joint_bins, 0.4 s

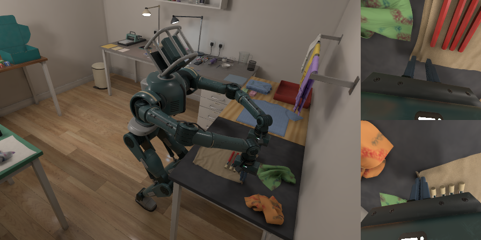R joints 98 21 -113 62 -74 73 127, 599 -157 782, 4 3 -100, -100 0 -4, 2. L joints 92 7 -98 49 97 -85 -49, 596 62 798, 0 0 -100, -100 1 0, 25. Torso joints 248. Base. Camera 635 -940 1592, -38 73 -57, 86 50 6

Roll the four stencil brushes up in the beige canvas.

128 128 128 128 128 128 128 0 122 123 128 115 126 131 120 59 128 128 128 128
